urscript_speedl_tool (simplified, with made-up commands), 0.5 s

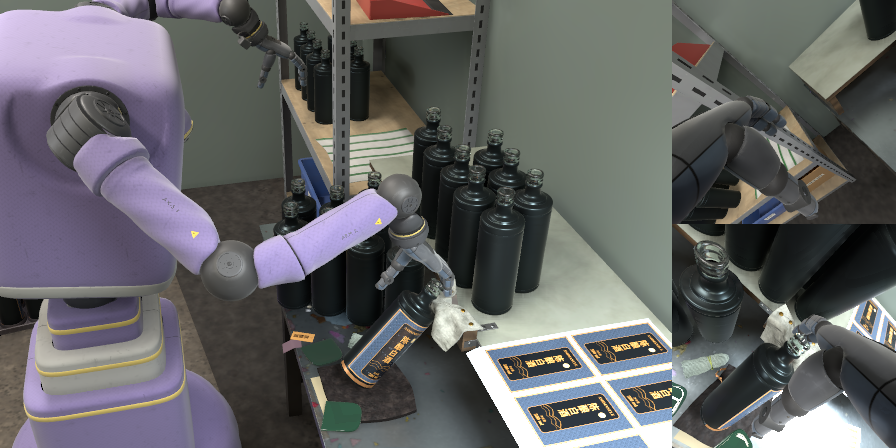R 120 812 1080, -35 93 -8, 91 36 22, 83, tips 16 -7 105, 26 117 92, 7 117 92. L -134 696 1751, 0 100 1, -97 0 -24, 83, tips 17 11 104, 26 -92 107, 7 -92 107. Camera 1029, 0 53 85, 100 0 0

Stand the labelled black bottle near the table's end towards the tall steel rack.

right: speedl(in_tool([0.002, 0.002, 0.004, -0.02, 0.00, 0.00]), a=5)
right: rq_move(0)
right: set_thumb([0.000, -0.021, -0.009])
right: set_index([0.000, 0.015, -0.012])
right: set_middle([0.000, 0.015, -0.012])
left: speedl(in_tool([0.000, 0.001, 0.000, 0.00, 0.00, 0.00]), a=5)
left: rq_move(0)
left: set_thumb([0.000, 0.000, 0.000])
left: set_index([0.000, 0.000, 0.000])
left: set_middle([0.000, 0.000, 0.000])
